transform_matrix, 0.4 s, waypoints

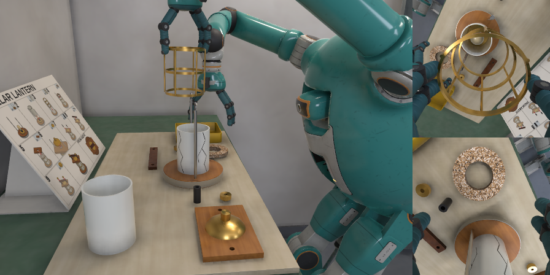R 419 -140 145, 0 0 -100, -87 49 0, 120, tips 0 -69 146, 12 68 147, -12 67 147. L 504 -3 366, -1 -1 -100, 86 50 -1, 95, tips 0 59 146, 12 -53 147, -12 -53 147. Base. Camera 549 830 403, -11 -94 -31, -99 11 1
right matrix: -0.486 -0.874 -0.003 0.419 -0.874 0.486 -0.003 -0.140 0.004 0.001 -1.000 0.145; gripper: 0.120; thumb: 0.000 -0.069 0.146; index: 0.012 0.068 0.147; middle: -0.012 0.067 0.147
left matrix: -0.503 0.864 -0.006 0.504 0.864 0.503 -0.007 -0.003 -0.003 -0.008 -1.000 0.366; gripper: 0.095; thumb: 0.000 0.059 0.146; index: 0.012 -0.053 0.147; middle: -0.012 -0.053 0.147
base: 0.000 0.000 0.000

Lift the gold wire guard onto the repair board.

right matrix: -0.486 -0.874 -0.005 0.454 -0.874 0.486 -0.005 -0.066 0.006 0.002 -1.000 0.225
left matrix: -0.504 0.863 -0.004 0.562 0.863 0.504 -0.004 0.060 -0.001 -0.005 -1.000 0.307; gripper: 0.080; thumb: 0.000 0.040 0.146; index: 0.012 -0.036 0.147; middle: -0.012 -0.039 0.147
